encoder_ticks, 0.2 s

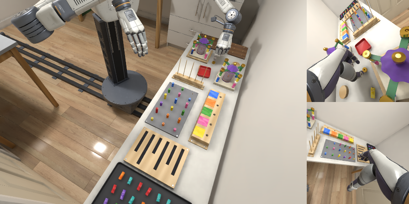R joints 91 46 -70 123 -114 97 -110, 504 -149 1088, 0 0 -100, 100 0 0, 96, tips 15 -12 123, 21 106 124, 4 106 125, -13 107 122, -28 104 102. L joints 82 60 -98 72 125 -52 -63, 603 364 863, 1 0 -100, -51 86 -1, 15, tips 15 -26 125, 15 -68 126, 7 -44 71, -10 -41 65, -22 -40 59. Torso joints 672. Base. Camera 1014 -471 1517, -44 38 -81, 61 79 4
3084,2574,1256,3442,751,3151,801,96,15,-12,123,21,106,124,4,106,125,-13,107,122,-28,104,102,2977,2728,937,2866,3467,1452,1330,15,15,-26,125,15,-68,126,7,-44,71,-10,-41,65,-22,-40,59,672,0,0,2048

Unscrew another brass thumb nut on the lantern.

3083,2575,1255,3442,749,3150,801,96,15,-12,123,21,106,124,4,106,125,-13,107,122,-28,104,102,3021,2720,948,2853,3495,1316,1218,15,15,-26,125,15,-67,126,6,-44,73,-10,-41,65,-21,-40,59,673,0,0,2048
